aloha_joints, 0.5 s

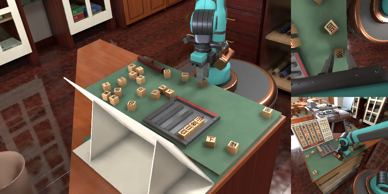R joints -44 -11 133 0 58 -68, 367 292 758, 0 0 -100, -93 -37 0, 36. Camera 1037 1113 1430, -36 -73 -58, -86 51 -9
[-0.763, -0.194, 2.318, -0.003, 1.015, -1.184, 0.33]

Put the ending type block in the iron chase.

[-0.762, -0.185, 2.329, -0.003, 0.997, -1.184, 0.00]
